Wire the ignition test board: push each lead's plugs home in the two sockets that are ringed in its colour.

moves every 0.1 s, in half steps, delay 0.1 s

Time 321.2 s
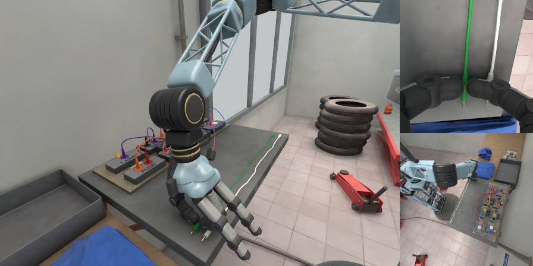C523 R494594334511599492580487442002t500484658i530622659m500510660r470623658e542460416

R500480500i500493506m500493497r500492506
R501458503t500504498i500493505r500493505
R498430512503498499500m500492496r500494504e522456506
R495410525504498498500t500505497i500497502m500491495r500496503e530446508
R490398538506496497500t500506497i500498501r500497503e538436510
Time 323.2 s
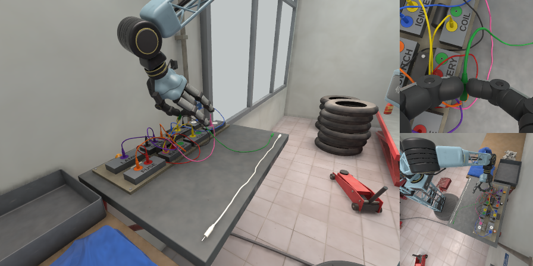C523 R480549413525583551592496462002t500485658i530598674m500510661r470599674e555432415

R481526602528486495500
R484554581525488496500
R490576550520490497500e466552499
R495584525514492499500e468556500
R500586509509494500500e468558500
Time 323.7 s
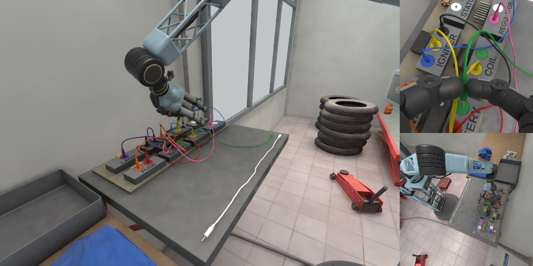C523 R476559434522570568596499471002t500485659i530595676m500509661r470596676e550440414

R499580502506496501500e471552498
R501566498504496500500t500513492r500499500e478544499
R501550498
R500526500
R500510500
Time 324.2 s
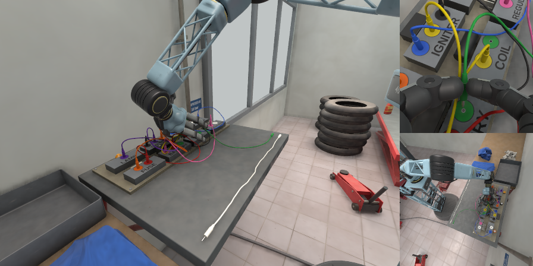C523 R476576434520567572596500473002t500485659i530595676m500509661r470594676e543452414

hold
hold
hold
R501506498
R502510497
R501510498
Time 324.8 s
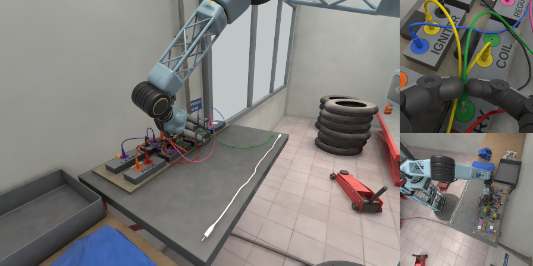C523 R476577434520567571596500473002t500485659i530595676m500509661r470594676e543453414

hold
R500500500
hold
hold
R501504498
R499508497
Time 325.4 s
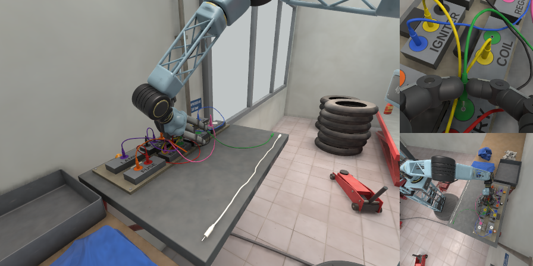C523 R476578434520567571596500473002t500485659i530595676m500509661r470594676e542454414

R499512497
R499510497
R501506498
R501504498
R499504497
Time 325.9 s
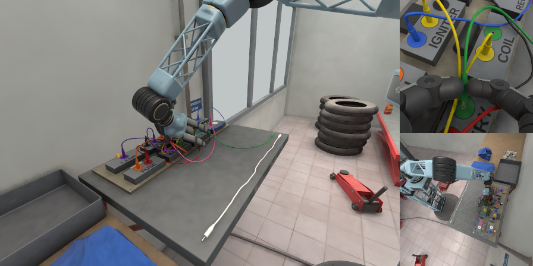C523 R476580433520567571596500473001t500485658i530595676m500509661r470594676e541455413

hold
R498502495
R498502492
R497500489497500501500
R495500484
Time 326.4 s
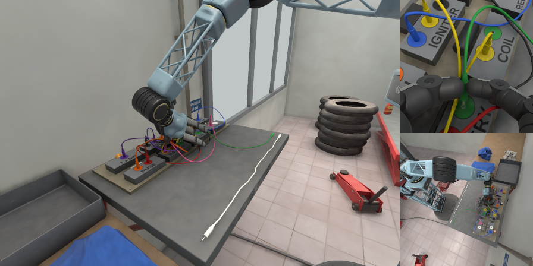C523 R476580433520567571596500473001t500485658i530595676m500510661r470594676e541455413

R495498484497500501500e501502503
R495496481497500501500
R496496479495500502500
R493498475
R495500481497500501500
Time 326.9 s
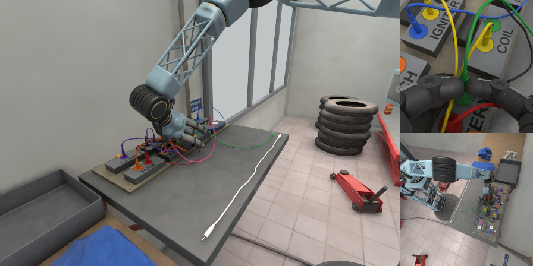C523 R475579429519570569596500473001t500485659i530595676m500510661r470594676e541455413

R496502486497500501500
R497502494
hold
hold
hold
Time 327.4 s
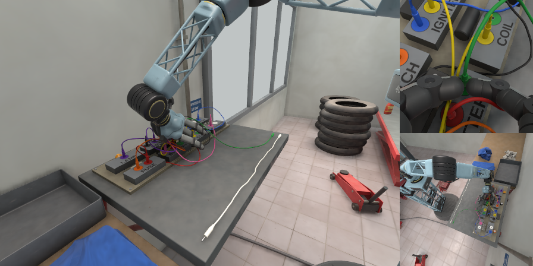C523 R474579427519570568596500473002t500485659i530595676m500510661r470594676e541454412

Rt500519488i500501500m500471479r500502500
R500504500t500522484m500467473r500501500
R500508500i500499500m500466473
R500514500t500523483m500466472
R500518500r500499500
R502520501
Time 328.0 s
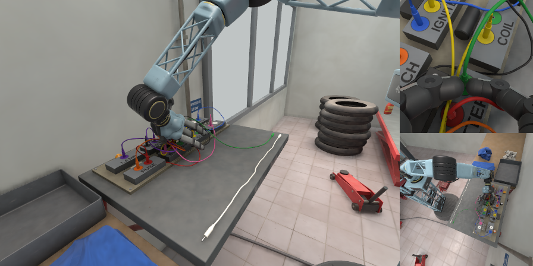C523 R474580427519570568596500473001t500485659i530595676m500510661r470595676e540455412

R502524501
R502528501e499520506
R502520501e501518507
R502512501
R502512501498500499500
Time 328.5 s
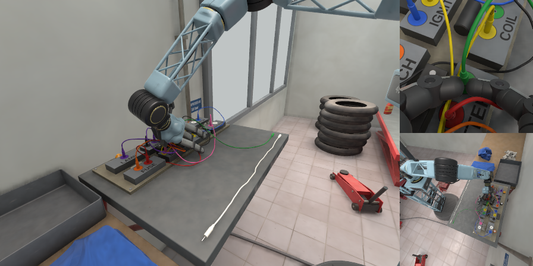C523 R474583427519570569596501473001t500485659i530594676m500510661r470595676e540457413

hold
hold
R502514501
R502518501
R501520503
R501522503
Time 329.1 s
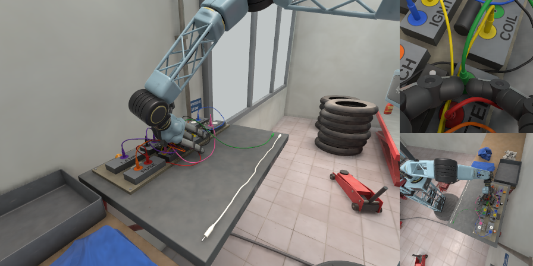C523 R474583427518570569596501473002t500485659i530594676m500510661r470595676e540458413

hold
hold
R502516501t500521485i500503499m500469476r500503499
R502512501t500511492i500515493m500483488r500513493
R502506501t500500498i500519490m500501497r500524486
R500502500t500495499i500522486m500508499r500521487
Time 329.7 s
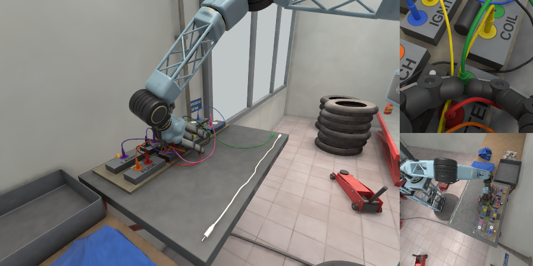C523 R474583427518571569596501473002t500485659i530598674m500510661r470598675e540457413

R500500500i500516489m500509500r500516489
R500496500t500494500i500513490m500509501r500510492
R501482507t500495500m500503501
R500468512t500496500e512480507
R501466514t500499500
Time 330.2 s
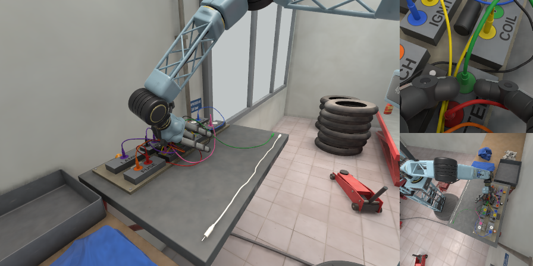C523 R474582427519571568596500473015t500480658i530624658m500519660r470623658e540456413

R502478513t500501500
R501492507
hold
hold
Rt500503501m500496500
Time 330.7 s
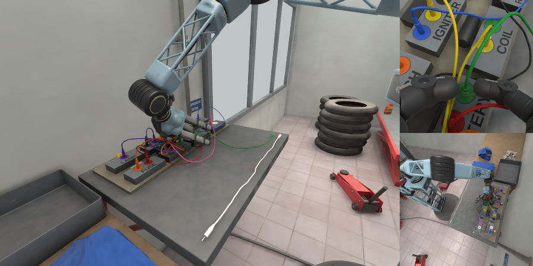C523 R474577429519571568596500473015t500480657i530625657m500518660r470624657e542453414

Rt500505501m500495500
Rm500495500
Rt500504500m500495500
Rt500504500m500495500
Rt500504500m500495500
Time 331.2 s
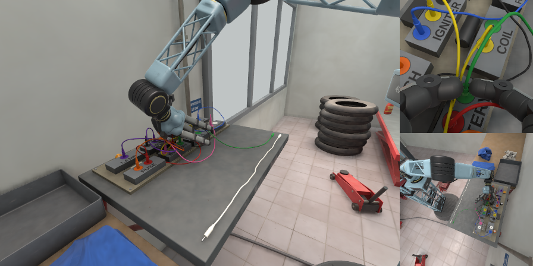C523 R474577429519571568596500473005t500484658i530625657m500512660r470624657e542453414

Rt500500499m500498499
Rt500508495i500498501m500487492r500498502
Rt500515489i500495504m500475482r500494505
Rt500521485i500491507m500467474r500493506
Ri500492506m500468475r500492506
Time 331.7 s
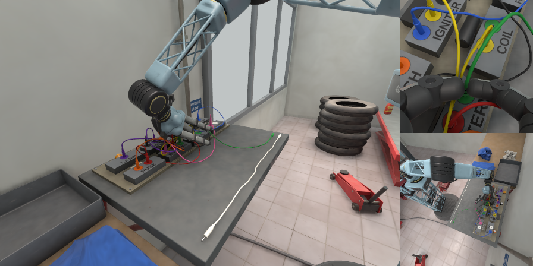C523 R474577429519571568596500473000t500486658i530618663m500509660r470621660e542453414

Rt500519487i500494504m500471478r500492506
Rt500521486i500498502m500469475r500492506
Rr500492505
R501500498i500502499r500492505
R501504498r500492505
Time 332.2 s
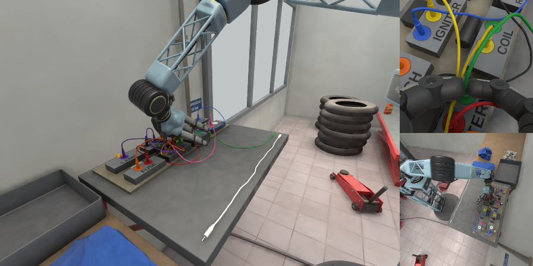C523 R474577429519571568596500473000t500487657i530608670m500509660r470609669e542453414

R500506500r500492505
R502512501r500492504
R502518501
R502524501
R502530501t500520487m500469477r500496501
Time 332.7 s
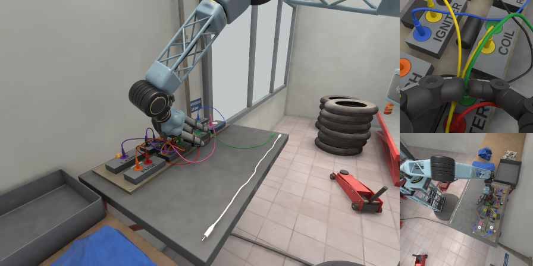C523 R474578430519570568596501473000t500487656i530607671m500509659r470598675e542453414

R502534501
R502530501
hold
hold
hold
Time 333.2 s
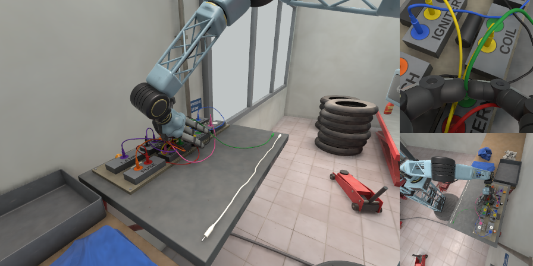C523 R474580431518571568596501473000t500488655i530607671m500509657r470594676e542454414

hold
R500526500
hold
R501528498
hold
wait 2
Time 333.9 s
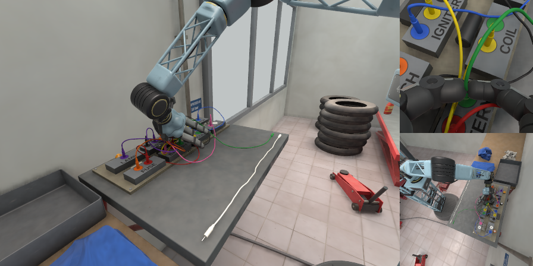C523 R474580431518571568596501473000t500488654i530607671m500510656r470594676e542454414

hold
hold
R499520497t500518490m500469480e495518502
R499512497t500513494i500504497m500475486r500506498
R499506497t500501500i500505496m500493497r500515492
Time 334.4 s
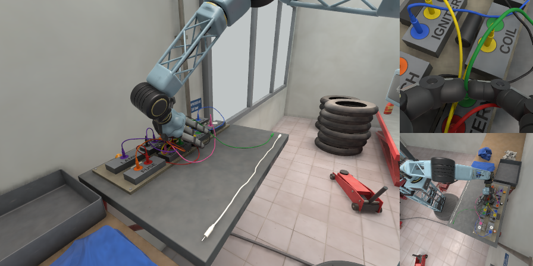C523 R474580431518571568596501473000t500488654i530607671m500510657r470595676e542455414

R499502497t500490503i500512491m500509503r500522487
R498502499t500488503m500513502r500520487
Rt500487503i500512491m500514502r500514490
Rt500492501i500506495m500509501r500510492
R501498498500500500500t500497501i500505496m500502501
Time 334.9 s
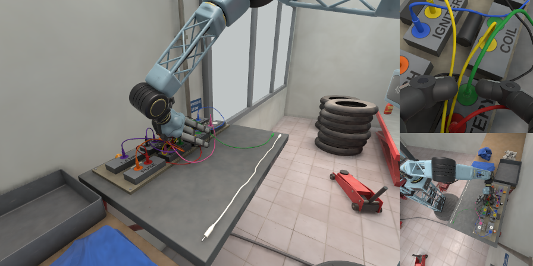C523 R474580430519571568596500473022t500477658i530617664m500522660r470619661e542454414

R500490496492500502500i500505496
R498478495481500505500t500501500
R498464492470500508500i500505496m500499500r500501499e554468542
R497456489462500511500i500504496e569466553
R500452488459502511500e578468558
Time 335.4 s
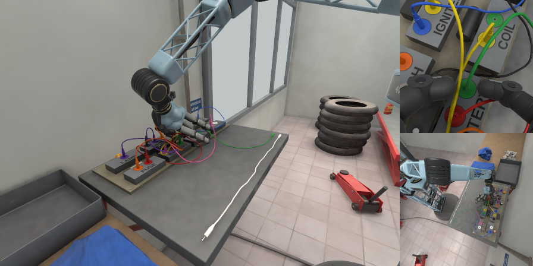C523 R474575428516581557596500473023t500476658i530622660m500522660r470624657e548450418

R505448491457502510500e582464553
R525440500457502510500e595454551
R547432510459504511500e612452554
R573434521465508510500e626458558
R596450529469510506500e630466555
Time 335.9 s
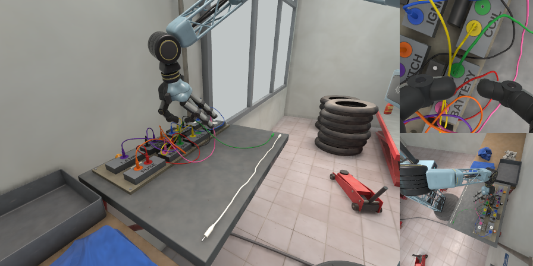C523 R480560427508596526596500471023t500476658i530624657m500522660r470624657e570440431

R612470534476510502500e627472547
R622488537482512499500e621476538
R626500537488512498500e614480530
R624510536490512497500e607482522
R625514534490512497500e604486515
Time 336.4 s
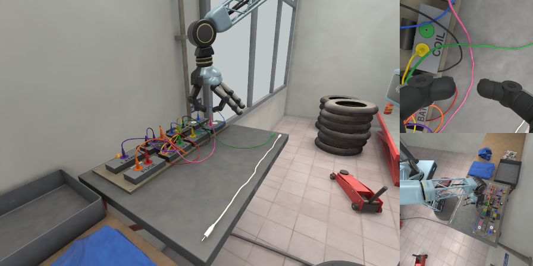C523 R509556435508599509593496462023t500476658i530624657m500522660r470624657e601432442

R625514534493514496500e602488511
R625514534493514496500
R623514535493512496500
R623516535492512498500
R623516535492512498500e603496496
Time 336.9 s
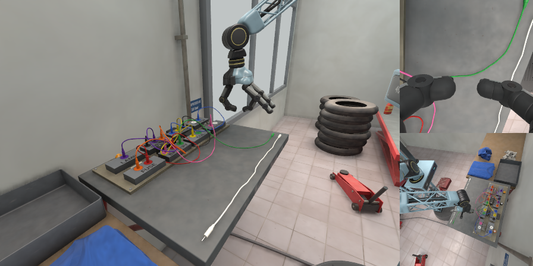C523 R541559444510599502588492453023t500476658i530624657m500522660r470624657e628428444

R619522533493512496500e598506498
R611532531493512496500
R595546526494510499500
R579560522494508499500
R562570517e537540516
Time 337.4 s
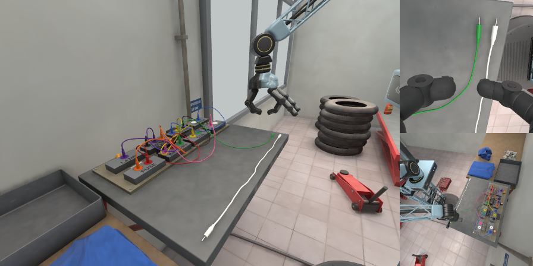C523 R569568452511599495582488445023t500476658i530624657m500522660r470624657e651429443

R546574512497504498500e522548522
R533568507e514544520
R523556504500502500500e507534516
R513536501e504522509
R506514501500500500500e500508504
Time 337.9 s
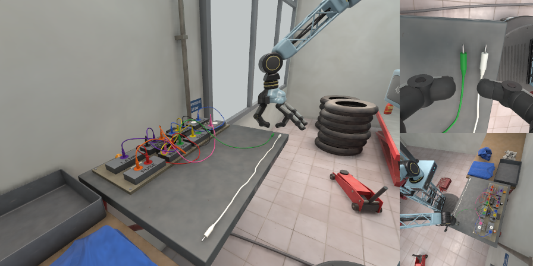C523 R579584454511599492581486443023t500476658i530624657m500522660r470624657e658440448

Re497500501
hold
hold
R500512500500496500500t500503500m500496500
R500526500500494500500t500505500m500495500
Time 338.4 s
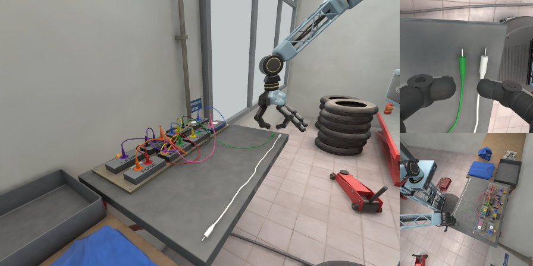C523 R580585454512599492581486443023t500476658i530624657m500522660r470624657e658441448

R500536500500492500500m500495500
R500534500500494500500t500504500m500495500
R500528500t500503500m500495500
R500520500t500503500m500495500
Rt500504500m500495500
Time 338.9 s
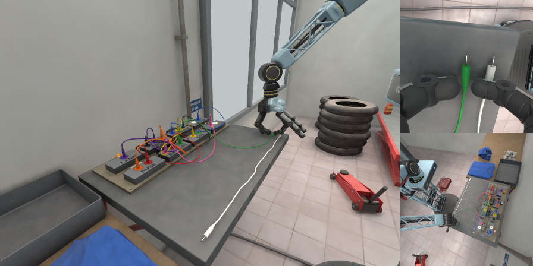C523 R580593454512599492584486447010t500481658i530624657m500515660r470624657e655446451

R498502499t500504500m500495500
Rt500504500m500495500
Rt500504500m500495500
Rt500500499m500499499
Rt500501498i500498502m500496497r500498502
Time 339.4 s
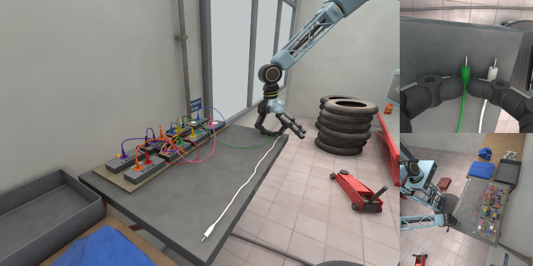C523 R579594454512599492584486447002t500485659i530624657m500510661r470624657e655446451

Rt500503497i500494505m500493495r500495504
Rt500505497i500493506m500492495r500493506
R500496500t500506497i500492506m500490495r500492506e507502499
R500478500t500510494i500492506m500485491r500492506e510490494
R497456501t500512493i500492506m500482489r500492506e512472486
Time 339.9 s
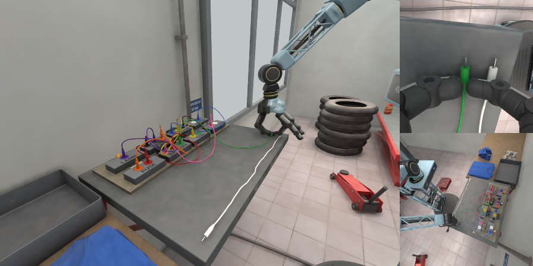C523 R579594454512599492584486447002t500484658i530617663m500510660r470617663e655447451

R488424500499502502500i500492505m500481488r500492505e516454477
R478402499496502502500t500513493i500492505r500492505e518446471
R466388499494504506500t500513492i500492505r500492505e517444470
R453384498492506507500i500492505r500492505e513452473
R436388499490510510500i500492505r500492504e506468481
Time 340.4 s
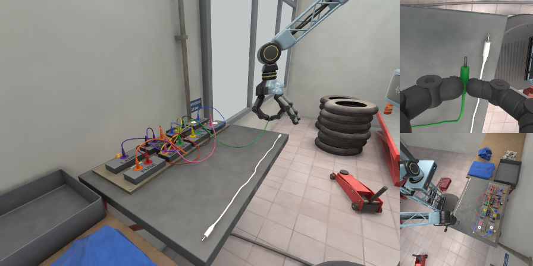C523 R574571454509599490583487445002t500485659i530605671m500510661r470606670e659435445

R421398497486512513500i500493504r500492504e498486492
R402420498484516516500r500493504e489508507
R388442499479520520500
R377468497477522524500
R374484495478522527500
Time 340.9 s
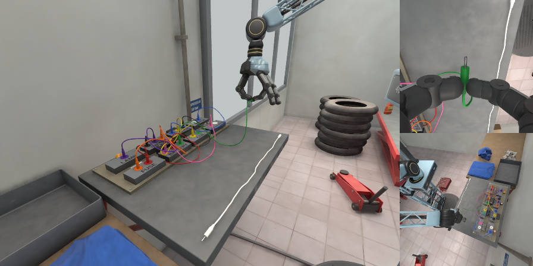C523 R550550453493597477576490436002t500485659i530597676m500510661r470596676e657433444

R370494493482524529500
R370496493482526529500e471570534
R370496493482526531500e472574533
R369496495484526532500e474572529
R370496493484526532500
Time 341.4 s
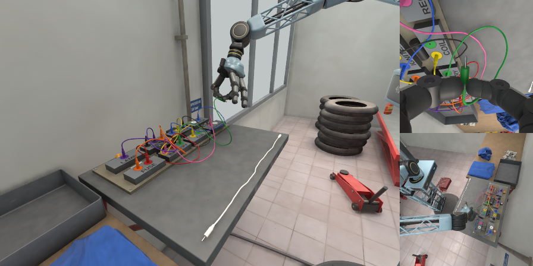C523 R517548451465587466563495422002t500485659i530597676m500510661r470595676e649448453

R374502491485526531500
R388526494488524530500
R409550494491522527500
R440574496494518522500
R467584497496514516500
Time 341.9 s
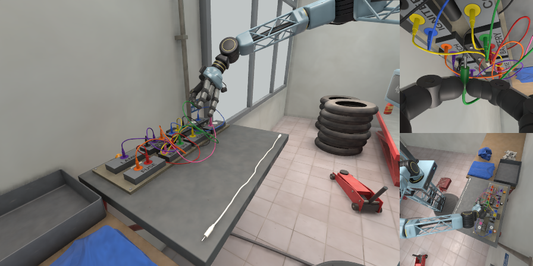C523 R489554450440573467547499412002t500485659i530597676m500510661r470595677e640465459

R488590498496508511500
R497586498498506508500
R501572498500504504500
R499552497501504503500
R501530498
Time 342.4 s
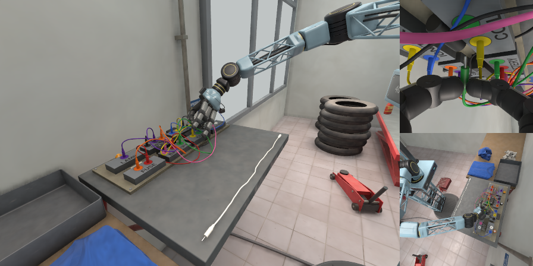C523 R486574450433567469542500409002t500485659i530597676m500510661r470595677e639483461

hold
hold
hold
R504510505
R509518508
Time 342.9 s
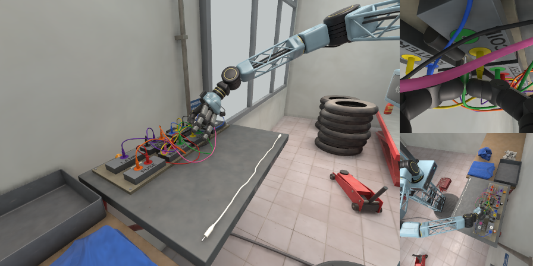C523 R486576450432567470541500409002t500485659i530597676m500510661r470595677e639485461

R509514508
hold
R500500500
hold
R500500500
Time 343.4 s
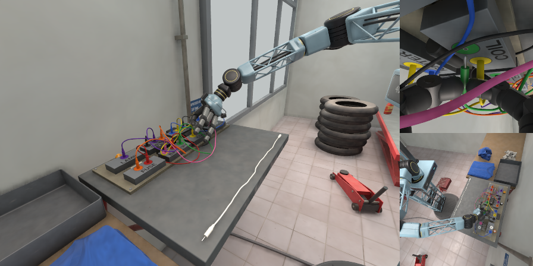C523 R487579451432567470541500409002t500485659i530597676m500510661r470595677e640487461

hold
hold
R500504500
R500510500
R500512500
R500510500
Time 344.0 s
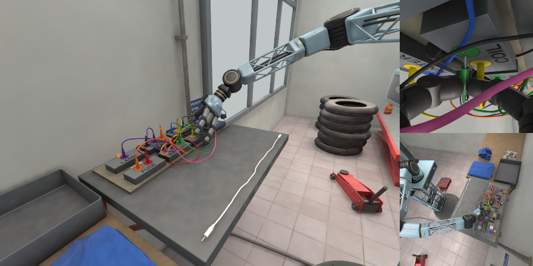C523 R487580451432567470541500409002t500485659i530597676m500510661r470595677e640487461

R502506501
R504506500
R506506501
R503504502
R503502502
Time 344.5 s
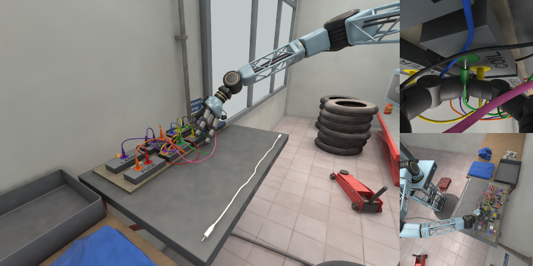C523 R488581451432567470541500409002t500485659i530597676m500510661r470595677e640488461

R505500503
R508498502
R511498504501500498500
R513498505
R515496506500500496500
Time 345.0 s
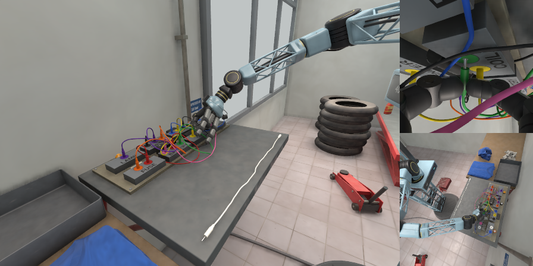C523 R489581452433568470541501409002t500485659i530597676m500510661r470595677e641488461

R517496507500500496500
R517498507502500497500i500499500m500480487
R515500506502500497500
R513502505
R508502502t500514492i500498500
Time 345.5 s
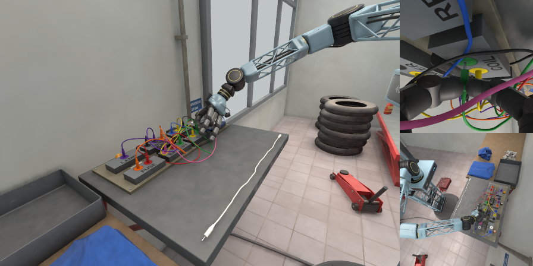C523 R493580454435570471541500409002t500484659i530596676m500509661r470595677e643485461

hold
hold
hold
hold
hold
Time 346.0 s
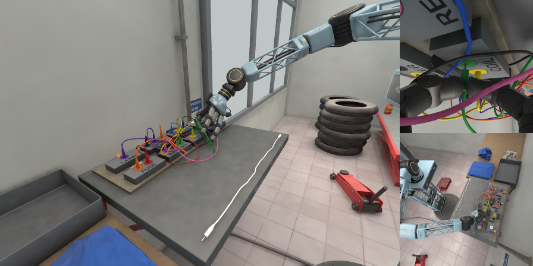C523 R494580454435570471541500409002t500485659i530594676m500509661r470595677e643484461

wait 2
Rt500516490i500502500m500476484r500501499
R498504499t500522484m500468474
R498508499t500523484i500501500m500467473
R499512497t500523483i500499500
R499514497m500466473r500499500
R499520497
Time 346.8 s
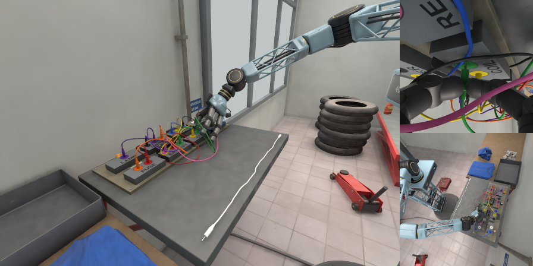C523 R494581454435570471541500409001t500485659i530595676m500509661r470596676e643485461

R499524497
R498526496
R498516496
hold
R497508498
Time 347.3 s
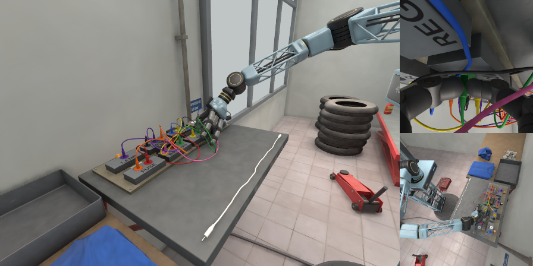C523 R494584454435570471541500409001t500484660i530595676m500509661r470594676e643488461

hold
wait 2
R497510498
R497514498
R497516498
R497518498
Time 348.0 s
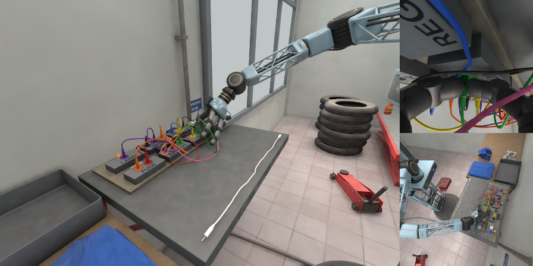C523 R494584454435570471541501409002t500485659i530595676m500509661r470594676e643488461

R497518498499500497500
hold
hold
R497514498t500521485i500503499m500469477r500503499
R497508498t500510492i500513494m500485488r500515493
R497504498t500496498i500524486m500505497r500519490
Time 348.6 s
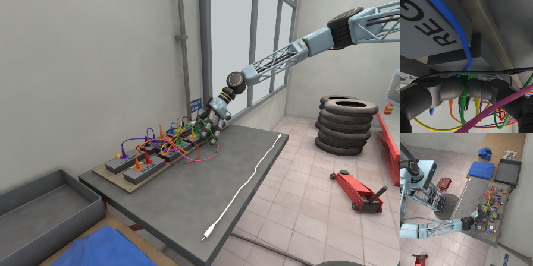C523 R494584454435570471541501409002t500484659i530596675m500509661r470596675e643487461

R498500499t500491499i500522486m500513500r500522487
Rt500490499i500518486m500515500r500516489
Rt500490500m500511502r500513490
Rt500496500m500504501
R500498500t500499500
